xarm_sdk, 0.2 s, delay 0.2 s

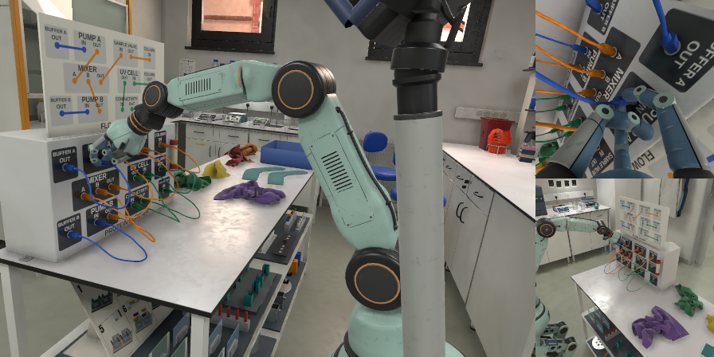R 677 -73 233, 73 1 -68, 68 1 73, 19, tips 0 28 103, 11 -2 142, -12 -1 142. Base. Camera 25 657 455, 26 -93 -25, -95 -29 8
arm.set_servo_cartesian([677.2, -73.5, 232.6, 133.0, -0.1, 91.0])
arm.set_gripper_position(111)
arm.move_thumb(0.0, 28.2, 102.5)
arm.move_index(11.2, -1.8, 141.5)
arm.move_middle(-12.2, -1.4, 141.7)
base.move(0.0, 0.0, 0.0)

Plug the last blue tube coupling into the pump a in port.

arm.set_servo_cartesian([683.1, -74.1, 233.7, 133.4, -0.4, 91.0])
arm.set_gripper_position(88)
arm.move_thumb(0.0, 28.1, 102.6)
arm.move_index(-8.4, -2.3, 131.0)
arm.move_middle(8.7, -2.9, 130.1)
base.move(0.2, 0.0, 0.0)
